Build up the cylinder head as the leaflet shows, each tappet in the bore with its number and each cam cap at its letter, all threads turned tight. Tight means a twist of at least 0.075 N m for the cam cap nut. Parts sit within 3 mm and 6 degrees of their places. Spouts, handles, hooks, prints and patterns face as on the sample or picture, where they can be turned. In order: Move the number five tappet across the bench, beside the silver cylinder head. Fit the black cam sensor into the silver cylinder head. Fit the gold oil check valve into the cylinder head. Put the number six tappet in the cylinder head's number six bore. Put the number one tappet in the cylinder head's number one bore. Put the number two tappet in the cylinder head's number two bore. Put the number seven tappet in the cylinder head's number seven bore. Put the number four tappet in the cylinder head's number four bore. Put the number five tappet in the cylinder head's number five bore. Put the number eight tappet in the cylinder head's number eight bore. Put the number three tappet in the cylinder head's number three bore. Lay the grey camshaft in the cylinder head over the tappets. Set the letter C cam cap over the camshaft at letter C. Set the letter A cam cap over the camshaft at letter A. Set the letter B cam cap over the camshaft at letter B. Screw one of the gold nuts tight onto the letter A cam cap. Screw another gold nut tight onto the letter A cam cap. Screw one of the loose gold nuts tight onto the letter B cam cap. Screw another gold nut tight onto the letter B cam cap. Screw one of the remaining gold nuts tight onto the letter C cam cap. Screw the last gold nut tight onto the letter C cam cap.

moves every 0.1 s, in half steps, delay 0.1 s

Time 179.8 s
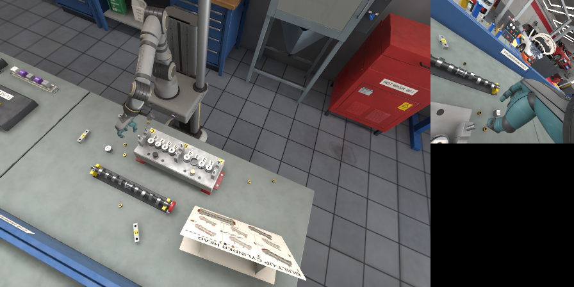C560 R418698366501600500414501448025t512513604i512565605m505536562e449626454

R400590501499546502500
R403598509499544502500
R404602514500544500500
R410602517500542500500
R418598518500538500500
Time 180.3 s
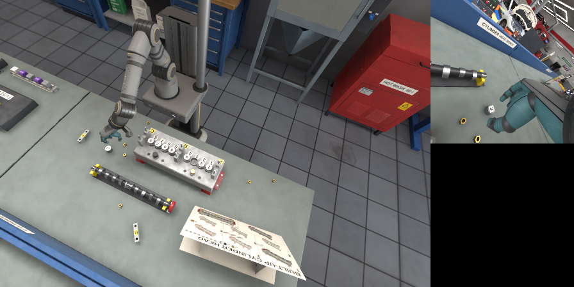C560 R399715367500600501403500477025t512513604i512565605m505536562e442630441

R433582519499530502500
R450562516499522502500
R471536508
R488516503500506500500
hold
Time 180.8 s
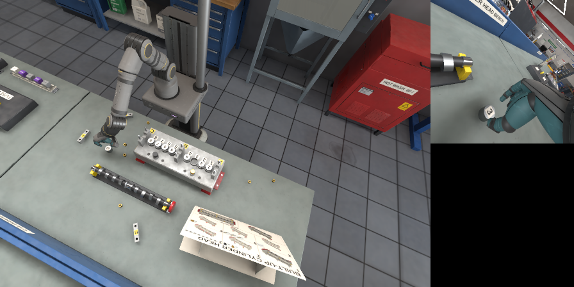C560 R386732370500600500400500499025t512513604i512565605m505536562e436636430

hold
hold
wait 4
R501516503
R501532503
R499544502
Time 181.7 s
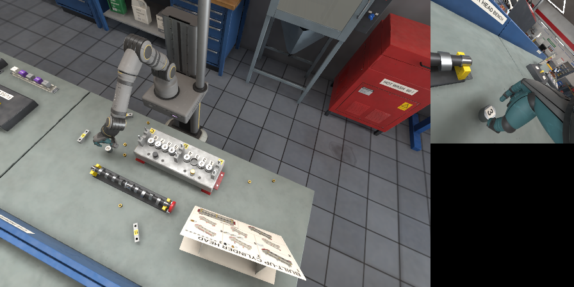C560 R385734370500600500400500500025t512513604i512565605m505536562e436637428

R500540500
R500526500
R500512500
hold
hold
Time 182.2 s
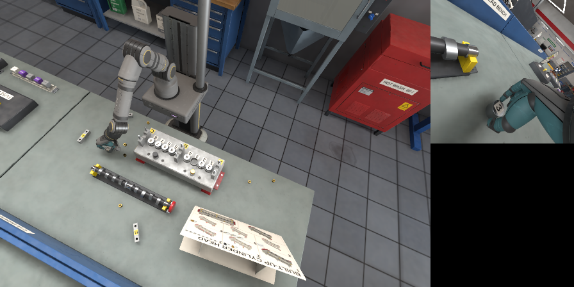C560 R385740370500600501400500500025t512513604i512565605m505536562e435640425

hold
Rt500505500i500495500
hold
Rt500505500i500495500
Rt500504500i500494500
Rt500504500i500494500
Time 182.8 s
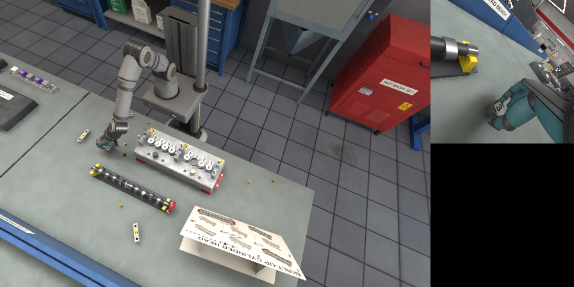C560 R385740371500600501400500500018t512518604i512560606m505536562e435640425

Rt500504500i500494500
Rt501502499i501497499
Rt500506499i501493498m500501499
Rt501510498i502490497m500500497
R500496500t501511498
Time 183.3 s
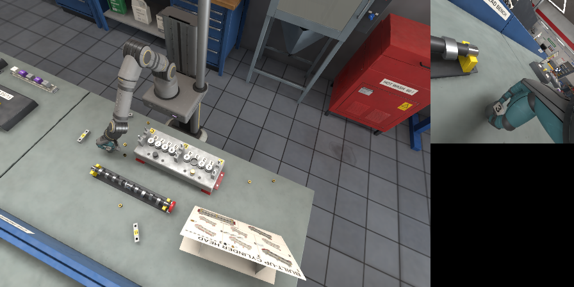C560 R385740371500600501400500500016t513519604i513557605m505537561e435640425

R504476497498498499500t501512498i501489498m500500497
R513452491498494499500m500500497
R539430479500484500500i501489497
R566418465500472500500m500500497
R587416453500464500500
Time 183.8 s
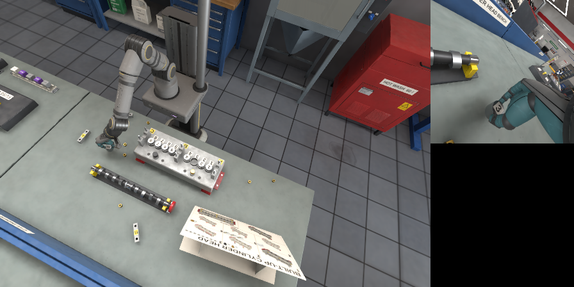C560 R391730367500600500400500492015t513519605i512557605m506536557e438635431

R599418448500458500500
R603424448500456500500m500500498
R607428449500456500500
R609432453500456500500
R611436454500454500500m500501499
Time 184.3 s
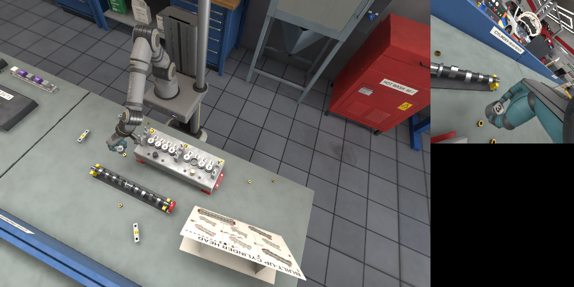C560 R414714356500600500408500461015t513519605i512557605m506537554e445630438

R616442458500452500500
R617446461500452500500
R620448467501452498500
R619450473501452498500
R620448480501452498500
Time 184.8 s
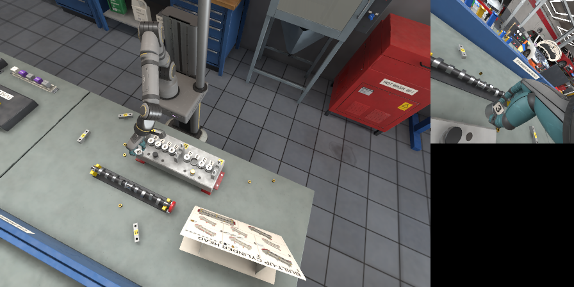C560 R439702348500600500428500431015t513519605i512557605m506537553e449629442

R621448485498452499500
R622450490498452499500
R625454494498452499500
R625466498500452500500
R625484503501454498500
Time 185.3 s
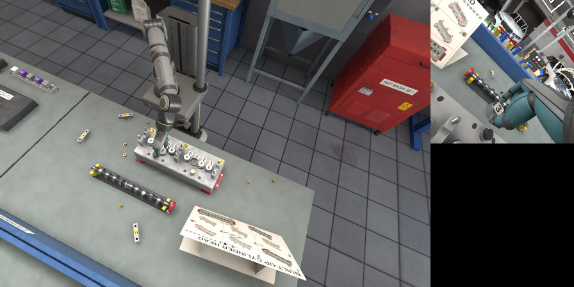C560 R464693346500600500454500411015t513519605i512557605m506537553e451628444

R617520505501456498500
R607554507501460498500
R591586509500464500500
R574598507500472500500
R555590506501478498500
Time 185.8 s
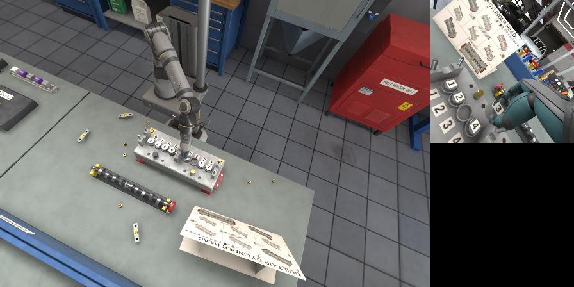C560 R488701347499600500483500401015t513519605i512557605m506537553e454630440

R538570505501486498500
R518542504
R505518503498496499500
hold
R498498499
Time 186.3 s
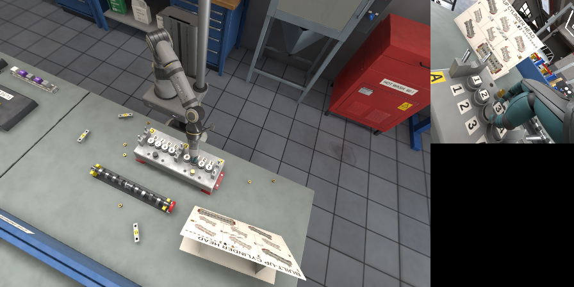C560 R495713348500600500492500400015t513519605i512557605m506537553e456632434

hold
hold
R496502498500506500500
R495506497500510500500
R495510497
R496512498
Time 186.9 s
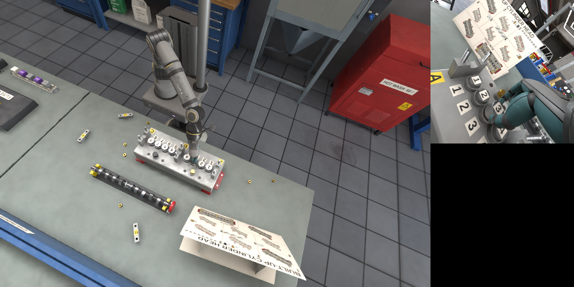C560 R494714348500600500489500401015t513519605i512557605m506537553e457633434

R497512501503502499500
R497512501
R497510501
R498510499
R498512499
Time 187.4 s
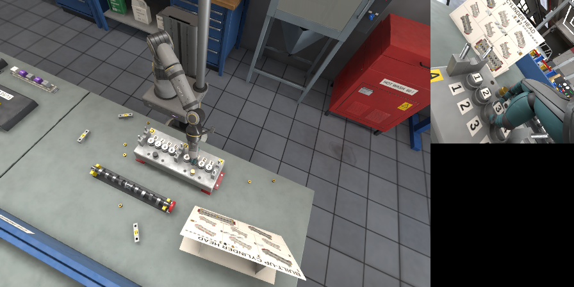C560 R494717348500600501487501401015t513519605i512557605m506537553e457633432

R498512499
R497508501
hold
hold
hold
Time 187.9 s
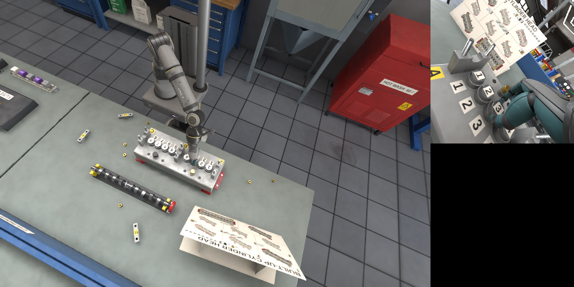C560 R494719347500600501487501401015t513519605i512557605m506537553e458634432

hold
hold
R496498500
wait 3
Rt501509498i501492498m500500499
Rt500503500i500497500m500500499
Rt500499500i500501500m500500501
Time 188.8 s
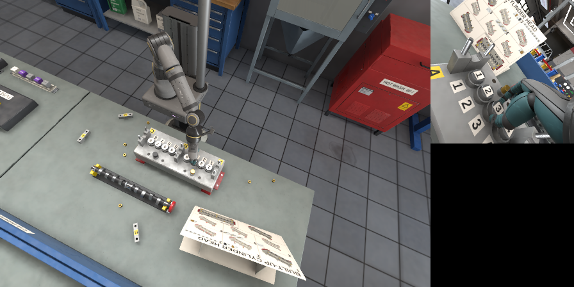C560 R494719347500600501487501401015t513519605i512557605m506537553e457634432

R497496501t500499500i500501500m500500501
R495476497t500498500i500502500
R486454489499502502500t500498500i500502500
R463440467499506506500t500495500i500506500m500500501
R437444445501510512500t500494500i500507500m500499504
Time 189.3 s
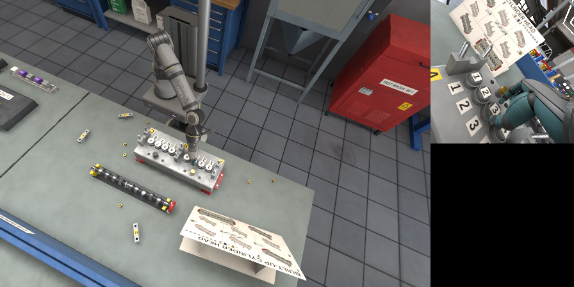C560 R493714346500600501487501401020t512517605i512560606m506537554e456633433

R413466427504514515500t500496500m500499506
R401490419503516517500m500499506e480530448
R392510421502516519500m500500505
R387520426502516519500
R385526435504516520500
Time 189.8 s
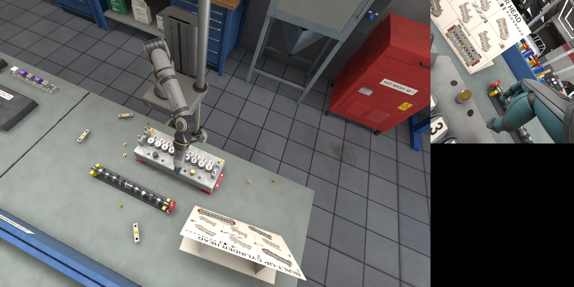C560 R474710331488599504476501403027t512512605i512566606m506536561e453639423

R380530444505516518500
R378532454505516518500
R374534462505516518500
R378540468505516518500
R386544474506514516500
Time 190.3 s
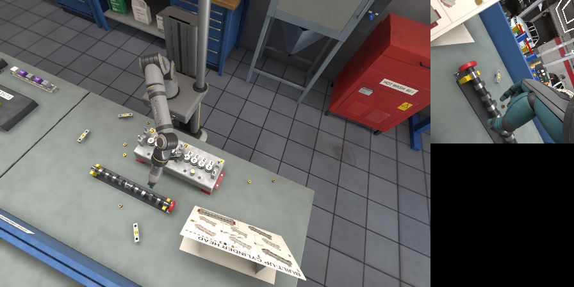C560 R450716321477597509466501406027t512512605i512566606m506536562e450646415

R409546483505512513500
R432540489503508508500
R462526495
R483512498499502502500
R496502500
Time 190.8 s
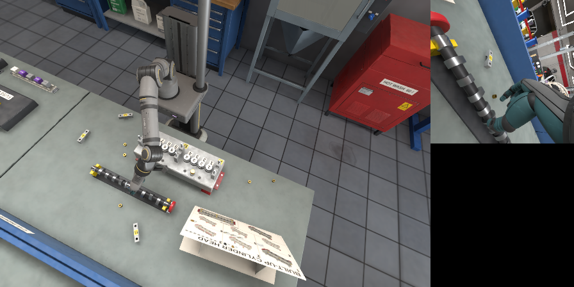C560 R431725317469594514458500409027t512512605i512566606m506536562e446654409

hold
hold
R488512506
R478526509
R472544511
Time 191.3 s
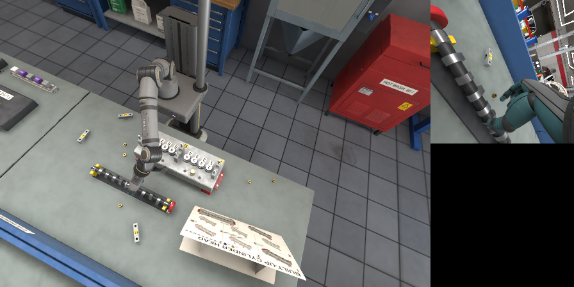C560 R430726317469594514458500409027t512512605i512566606m506536562e447654409

R477554511
R488556507
R494548504
R497530501
hold
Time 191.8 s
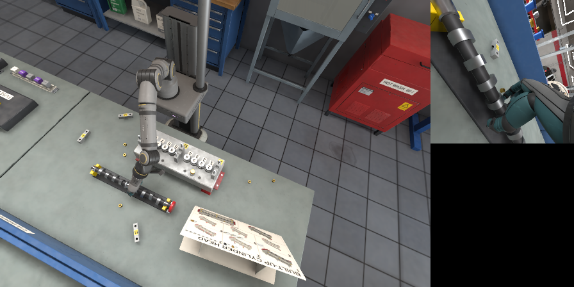C560 R427738319469594514458500409027t512512605i512566606m506536562e446657407

hold
hold
Rt500503500i500496500
Rt500506500i500494500
hold
Rt500505500i500494500
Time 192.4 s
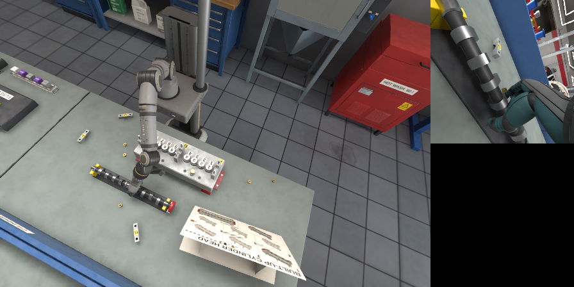C560 R427738318469594514458500409023t512514605i512563606m506536562e446658407

Rt500505500i500494500
Rt500505500i500494500
Rt500506500i500493500
Rt500506500i501493500
Rt500506500i501493500
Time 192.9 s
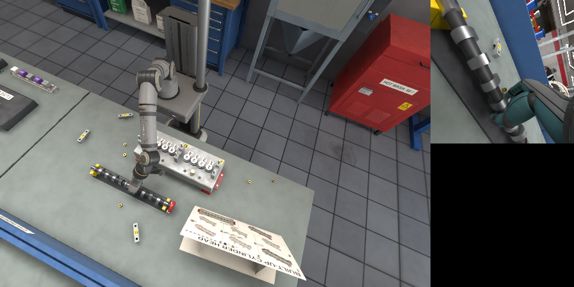C560 R427738319469594514458500409012t512521605i512555606m506536562e446658407

Rt500506500i501493500
Rt500500499i501493499
Rt501512496i502487495m500500499
Rt502524490i505476488m500500498
Rt504532484i507469481m500500497
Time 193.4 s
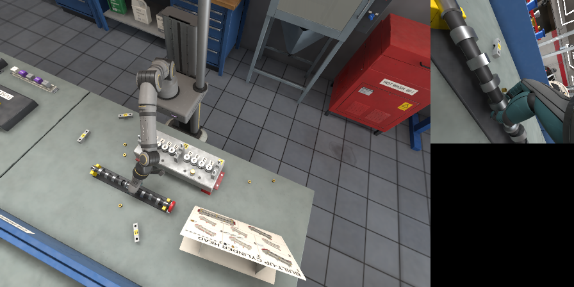C560 R427738318469594514458500409001t514528604i514547605m506537561e446658407

R501496503t503530485i506473484
R501486503m500500497
R501476503
R499458502t502527486m500500497
R502438501
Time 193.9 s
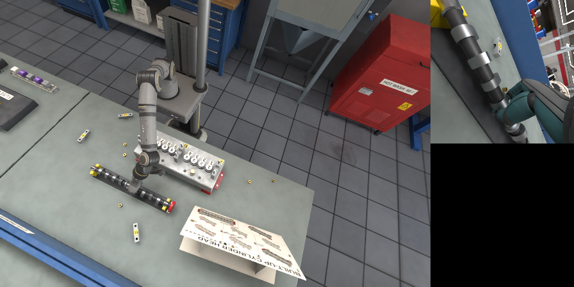C560 R427738319469594515458501409000t514531603i514544604m506537557e446657407

R512418508
R526404515i506474484m500500498
R542400527
R552404534
R560412542m500501498e514452540
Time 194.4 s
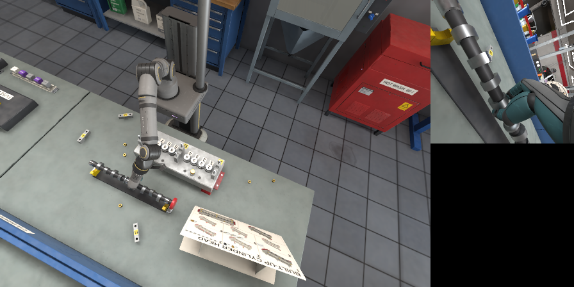C560 R431722321469594514458500409000t514531603i514544604m506537554e448648414

R566418543
R569422546
R570426547
R570428547
R570428547
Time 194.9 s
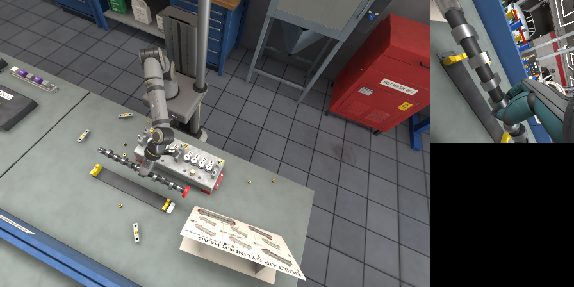C560 R444709329469594514458500409000t514531603i514544604m506538553e450640421

R569428546
R572428548
R572430548
R574436549
R577450553
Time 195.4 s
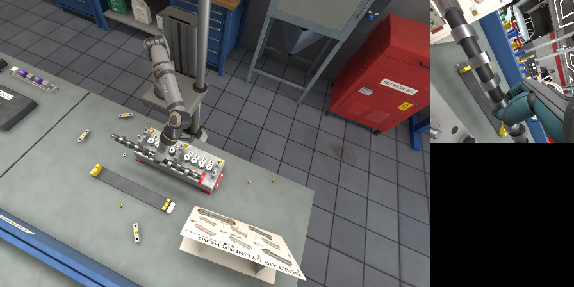C560 R461695340469594514458500409000t514531603i514544604m506538553e455634431

R579466553
R576490550
R566510543
R550526535
R536530526
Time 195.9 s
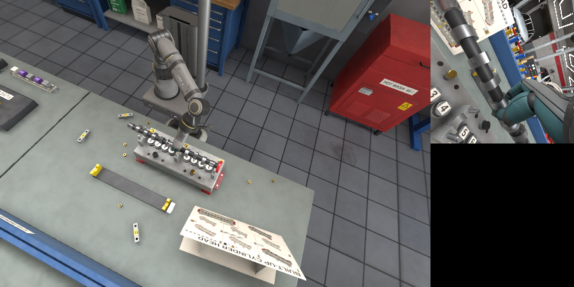C560 R476692350469594514458500409000t514531603i514544604m506538553e459632434

R524526518
R518516513
hold
R503494504
hold
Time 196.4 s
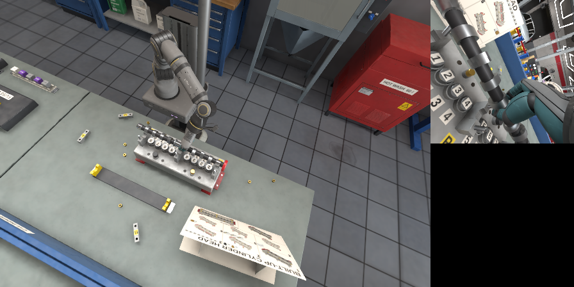C560 R482699354469594514458500409000t514531603i514544604m506538553e461633434

R499490502
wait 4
R500486504
hold
hold
hold
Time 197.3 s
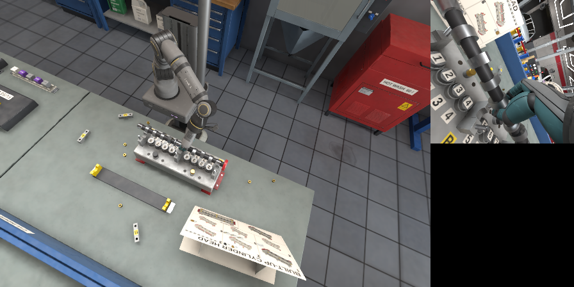C560 R482699354469594514458500409000t514531603i514544604m506538553e460633434

hold
R498496499
R497502501500498500500
R499514502498498499500
R499520502
R499526502498498499500
R499528502
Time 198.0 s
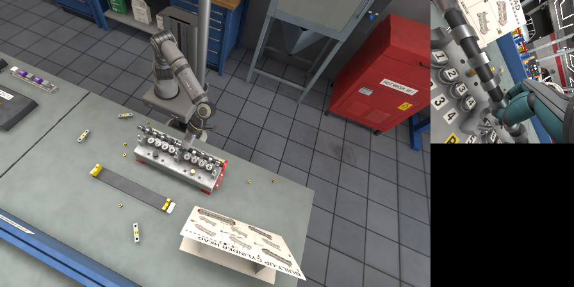C560 R482703354469594513459499409000t514531603i514544604m506538553e461633433

R499528502
R499526502
R499520502
R499514502
hold
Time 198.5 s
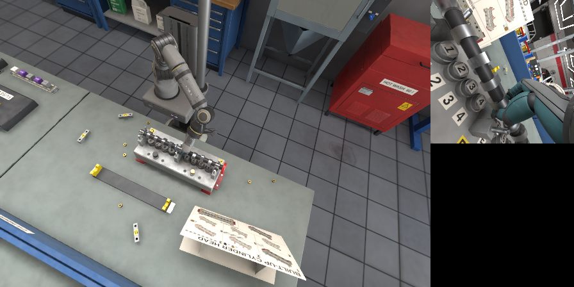C560 R482711354469594513459499409000t514531603i514544604m506538553e462635431

hold
hold
hold
R499492502498500499500
R497496501
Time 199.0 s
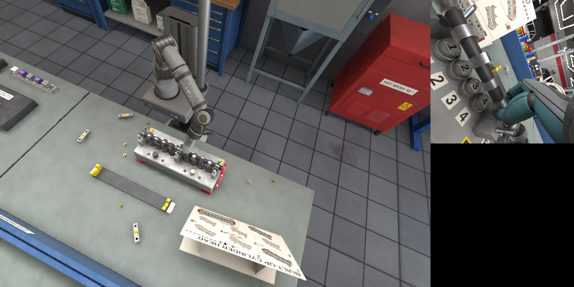C560 R482713354469594513459499409000t514531603i514544604m506538553e462635431

R497502501496502500500
R500504500
R502504501
R502502501
hold
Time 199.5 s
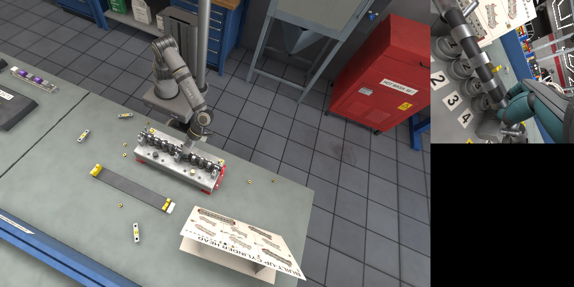C560 R482715354469594512458498409000t514531603i514544604m506538553e462635430

hold
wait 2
R496498503t501515494i503486493
Rt500499500i500499500
R498496504i500501500
R498494504t500499500i500501500
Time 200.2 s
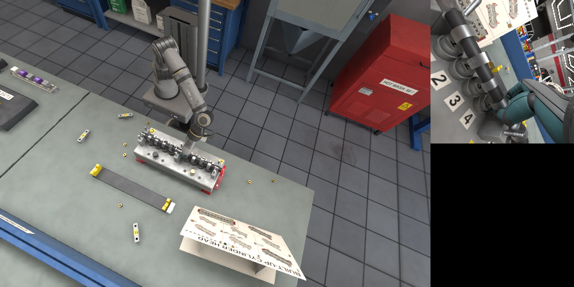C560 R482716353469595511459497409000t514530603i514545604m506538553e462636430

R498492504t500499500i500501500
R499488502t500498500i500501500
R497486501t499490500i499509500m500498503
R497482501t498483500i499518499m500499503
R497476501t498480500i499520499m500499506
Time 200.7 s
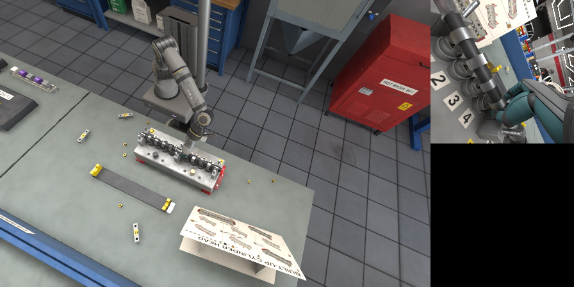C560 R482715354469594511459498409009t514523604i513553605m506537554e462635430

R497470501t499490501i500519499m500499506
R497462501t500498500i500506500m500500505
R497460501i500498501m500500504
R497470501t500502500i500495501
Ri500496501
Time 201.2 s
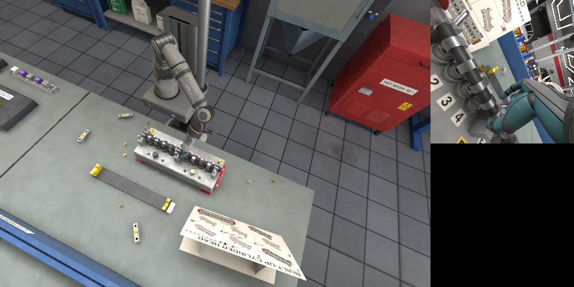C560 R482708354469595511459497409030t513511604i513571604m506536561e461634432

hold
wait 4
R496500498
hold
hold
hold
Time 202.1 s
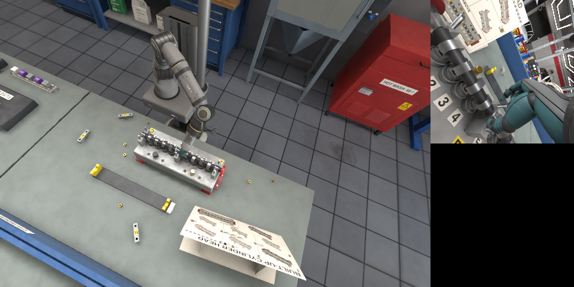C560 R481707354469594511459497409027t513512604i513567605m506536562e461634433

hold
R498478499t500494500i500506500
R498456499t500489500i500512500
R497442501t500484500i500516500
R497444501t500482499i500517498
R497462501
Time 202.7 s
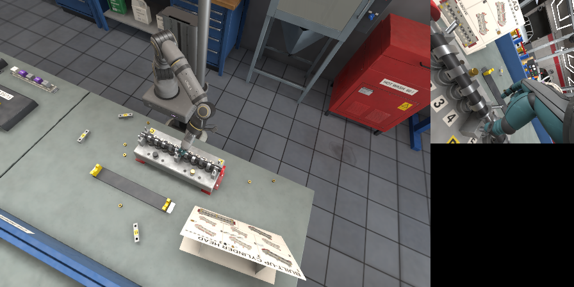C560 R482700354469595511459497409047t513499605i513581606m506536562e460632435

R498480499
hold
hold
hold
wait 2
B495495500
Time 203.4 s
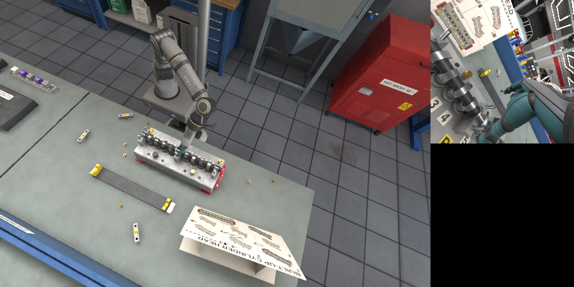C560 R482696354469594511459497409061t513490603i513589604m506536562e460632435

B484486500
B472475500
B464467500
B462465500
B467470500
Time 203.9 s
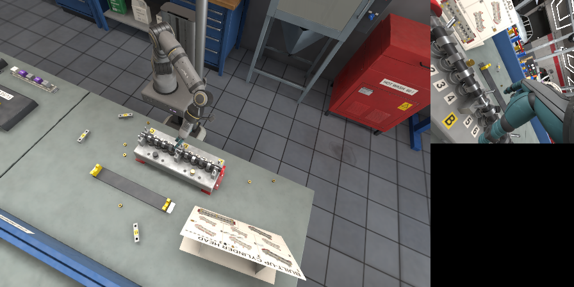C560 R477696369469595511459497409061t513490603i513589604m506536562e455632453

B477480500
hold
hold
hold
hold
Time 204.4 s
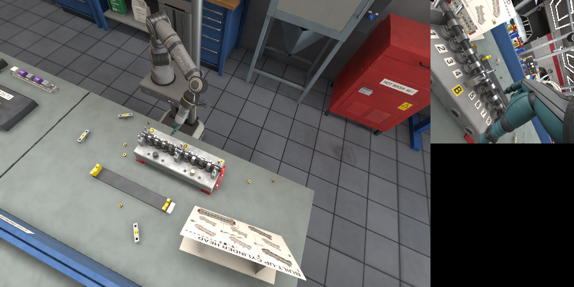C560 R474696379469595511459497409061t513490603i513589604m506536562e453632460

hold
hold
hold
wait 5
R489496499500492500500
R480492499499482497500
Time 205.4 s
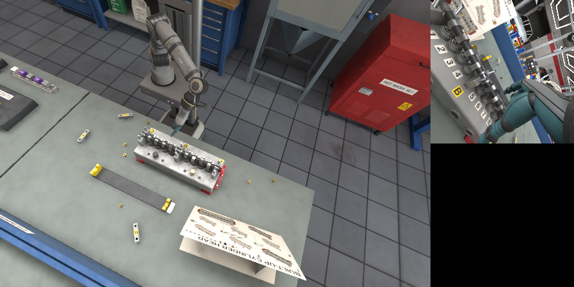C560 R474696378469594511459497409061t513490603i513589604m506536562e453632460

R469488500499470497500
R460486501499460497500
R456486499499454497500
R454488498500452496500
R454492498500454496500
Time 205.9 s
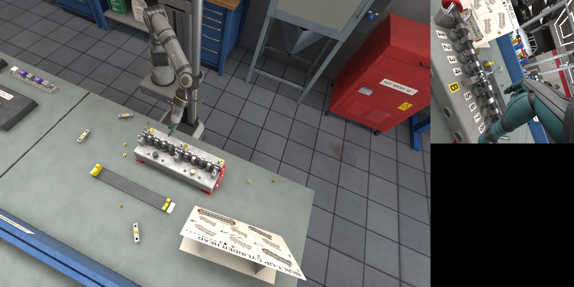C560 R468694378469595504480497402061t513490603i513589604m506536562e448628469

R452496499500454496500
R452496499500454496500
R452498499502452496500
R452498499502452496500
R451498501502452496500
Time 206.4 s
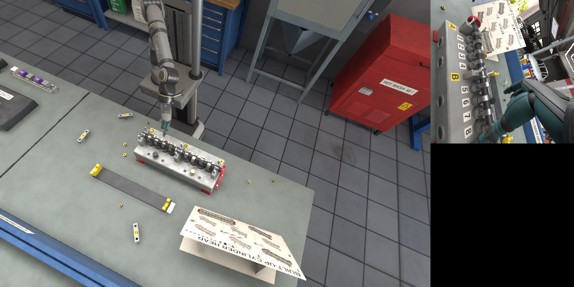C560 R457694378473596493518498402061t513490603i513589604m506536562e445626479

R451498501502452496500
R451498501502452496500
R450498503502452496500
R450500503502452496500
R449498504502450496500
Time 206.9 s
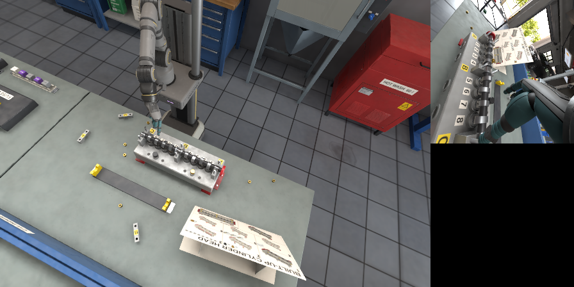C560 R447693378479597486551499414061t513490603i513589604m506536562e442626480

R451498505503450495500
R450498507504452495500
R449498509504452497500
R446500512504452497500
R445500513504452497500
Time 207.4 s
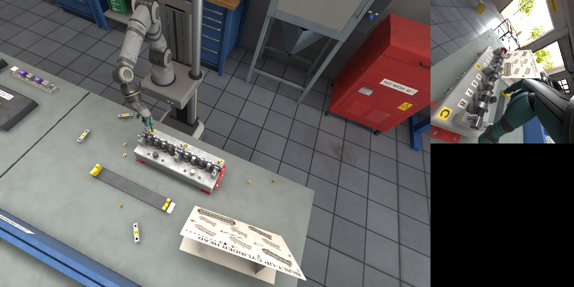C560 R437693379488598482578499438061t513490603i513589604m506536562e438627474

R445500518506452496500
R446502520505452498500
R442506528507454499500
R438512532507454499500
R436526540510454498500
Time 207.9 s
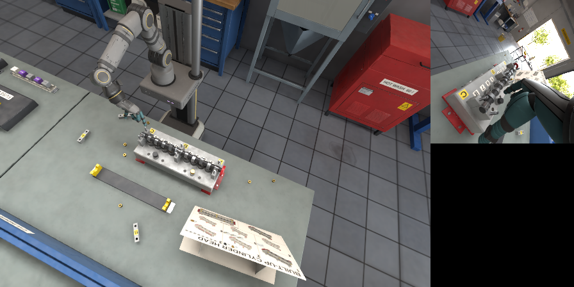C560 R425694384496598483595499469061t513490603i513589604m506536562e431630465

R435540548510454498500
R433560561511456501500
R432574572511458501500
R435584580511464501500
R440586587511470501500
